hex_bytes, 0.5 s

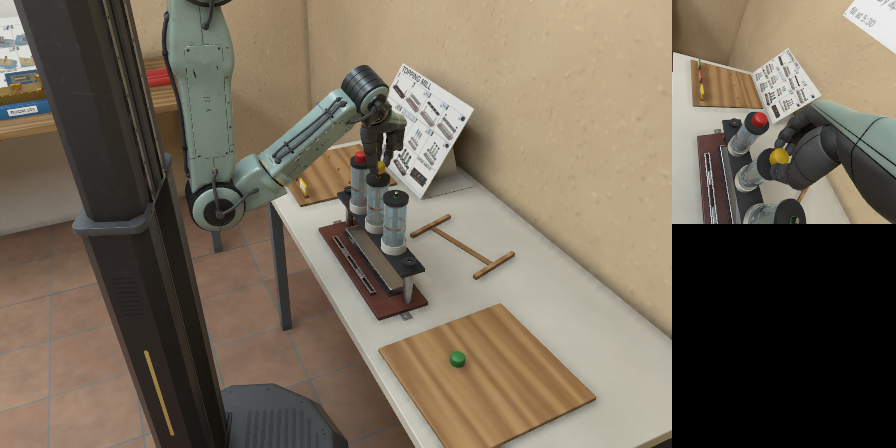R 85 606 1093, 2 100 4, 41 -5 91, 24, tips 20 32 148, 31 75 150, 8 76 149, -14 52 68. Base. Camera 898, -1 58 82, 100 2 0

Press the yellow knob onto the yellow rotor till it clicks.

7F4807836800800800EC3800800800800800800800800800800800800800800800
